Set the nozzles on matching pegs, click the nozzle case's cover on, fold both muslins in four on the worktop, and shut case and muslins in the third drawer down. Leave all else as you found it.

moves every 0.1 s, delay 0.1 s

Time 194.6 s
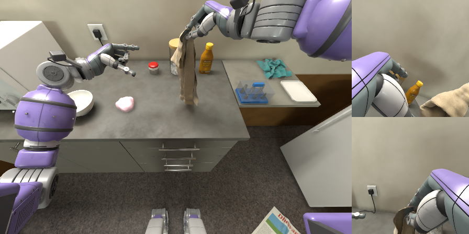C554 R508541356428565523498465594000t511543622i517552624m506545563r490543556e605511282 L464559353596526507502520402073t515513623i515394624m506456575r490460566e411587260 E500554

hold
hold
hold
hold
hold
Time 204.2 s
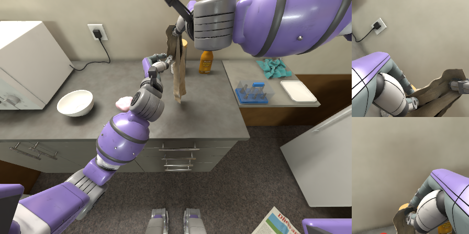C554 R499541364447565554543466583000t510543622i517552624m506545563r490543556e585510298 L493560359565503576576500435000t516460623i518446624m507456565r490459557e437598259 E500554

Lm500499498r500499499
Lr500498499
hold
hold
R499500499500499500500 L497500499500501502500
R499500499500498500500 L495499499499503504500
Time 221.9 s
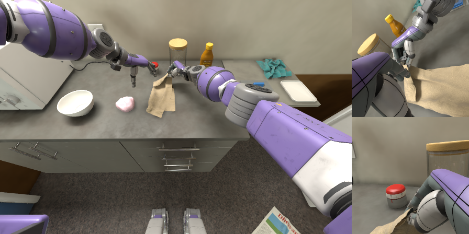C554 R488609400431570520498471596000t509545621i517551624m506545563r490543556e545559302 L463595372501600509421506440096t515509624i521397625m504396625r487397622e415510298 E500554

L506506488499513500500t500492501m500501500r500504500e492515498
L506507487499513500500t500498500i500495499m500503500e495514499
L507505488499513500500t500496499i501500498m500505500r500505500
L506507487499513501500t500498499i501503498m500506500
L506509487498513501500t500496500i500507499m500505500r500505500
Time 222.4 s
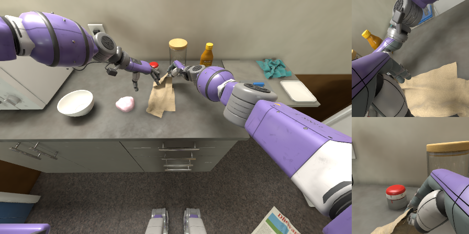C554 R488609400431570520498471596000t509544621i517551624m506545563r490543556e544559302 L466599365501600507407504463083t515501624i521405626m504402625r488405622e411519297 E500554

L507506488499514500500t500496500i500502499m500505500r500504500
L507507487499514500500t500494500i500505500m500505500r500505500
L506507487499513501500m500505500r500504500
L506507488498513501500t500495500i500506500m500505500r500505500
L506506488498513500500m500505500r500504500
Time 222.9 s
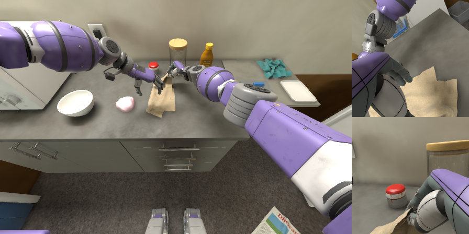C554 R488609400431570520498471596000t509544621i517551624m506545563r490543556e544559302 L470603358501600504401502488069t515495624i521412625m504410625r488411622e412523298 E500554

L507507487499513500500t500495500i500505500m500505500r500505500
L507507487499513501500m500505500r500504500
L507507487499513501500t500495500i500505500m500505500r500505500
L507507488499513501500t500496500m500505500
L507506488499513500500t500495500i500505500m500505500r500505500
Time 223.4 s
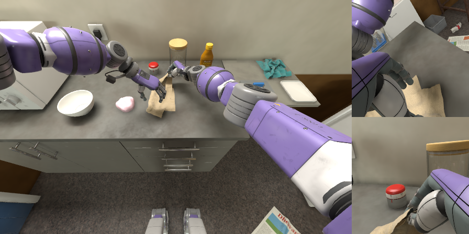C554 R488609400431570520498471596000t509545621i517551624m506545563r490543556e544559302 L473606351501600502401500512055t515488624i521419625m504418625r488418622e415526300 E500554

L506506488499513500500t500496500m500505500
L505506489499512501500t500495500i500503500m500501500r500504500
L504505492499509501500t500499500m500502500r500502500
L503503495499506500500t500497500i500502500
Lt501490499i500507500m500504500
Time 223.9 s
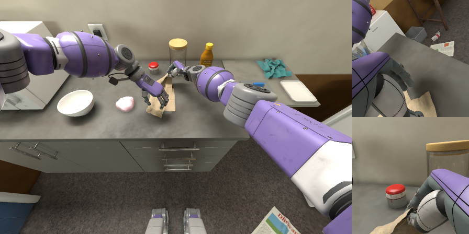C554 R488609400431570520498471596000t509544621i517551624m506545563r490543556e544559302 L476609346500600500405500531046t515484624i521423625m504422625r488423622e418529302 E500554

Lt500498500i500501500m500501500
Lt500502500
hold
L499505499t500501500i500501500m500502500r500503500
L497514498
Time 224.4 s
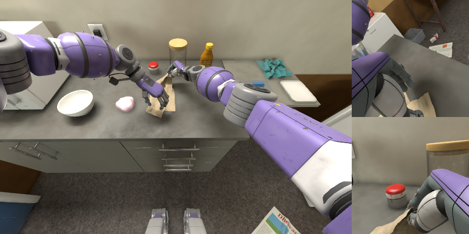C554 R488609400431570520498471596000t509544621i517551624m506545563r490543556e544559302 L476609346500600500405500531043t515482624i521424625m504423625r488423622e419529302 E500554

L496521498r500502500
L498522500
L500520500
L501516500
L500512500
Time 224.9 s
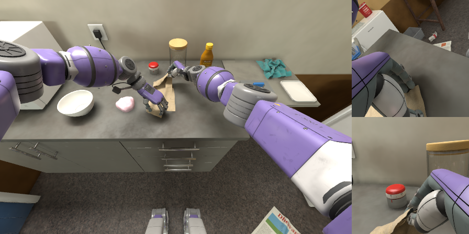C554 R488609400431570520498471596000t509545621i517551624m506545563r490543556e544559302 L475620345500600500405500531040t515481624i521426625m504426625r488425622e420536302 E500554

L500510500
L500506500
L500504500
L500505499r500502500
Lt499494500i500504500m500502500r500506500
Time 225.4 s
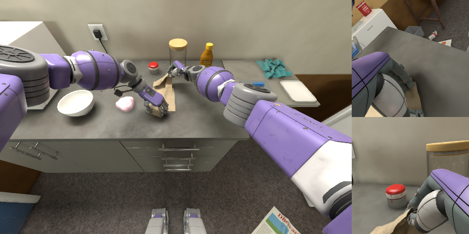C554 R488609400431570520498471596000t509545621i517551624m506545563r490543556e544559302 L475623346500600500405500531040t516481624i521426625m504426625r488425622e421538302 E500554

Lt500484497i500509498m500504499
L499504499t502472493i499515497m500508498
L499504499t503471491i499516496m500509498r500503500
Lt501486496i500509498r500504500
Lt499502502i500502501m500503501r500506500
